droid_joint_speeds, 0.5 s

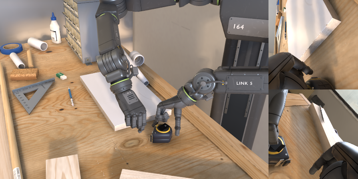R joints 68 72 -91 97 -72 39 133, 481 -307 930, 0 0 -100, 55 84 0, 13, tips 13 22 104, 13 57 105, 5 37 62, -9 34 56, -18 33 50. L joints 62 -5 -98 80 48 -42 -23, 403 -236 888, 47 -8 -88, 34 94 9, 53, tips 13 7 104, 13 -82 106, 5 -36 62, -9 -34 55, -18 -32 50. Torso joints 804. Camera 1120 -92 1442, -82 -28 -50, -33 94 0

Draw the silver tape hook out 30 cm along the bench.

[-0.05, -0.05, -0.09, 0.12, -0.21, -0.17, 0.21, 0.84, 0.000, 0.000, 0.000, 0.000, 0.000, 0.000, 0.000, 0.000, 0.000, 0.000, 0.000, 0.000, 0.000, 0.000, 0.000, -0.11, -0.03, 0.27, -0.33, 0.91, -0.14, -1.55, 0.33, 0.000, 0.000, 0.000, 0.000, 0.000, 0.000, 0.000, 0.000, 0.000, 0.000, 0.000, 0.000, 0.000, 0.000, 0.000, -0.001]
